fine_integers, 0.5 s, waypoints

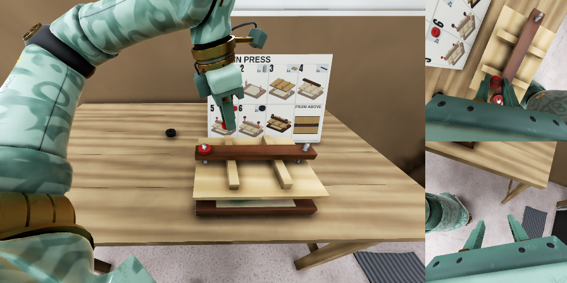R 363 -341 148, 34 25 -91, 87 -45 20, 50. L 478 172 182, 17 -17 -97, -68 -73 1, 25. Base. Head 34 41. Camera 233 47 359, 62 43 -66, 57 -82 0
36334,-34080,14816,-25618,-16367,-6678,5015,47804,17213,18236,28124,-11111,3441,2485,0,0,0,6012,7200

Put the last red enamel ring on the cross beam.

36310,-34057,14834,-25606,-16367,-6688,5015,53323,4720,17582,26514,-13882,3408,0,3,3,-3,5983,7206
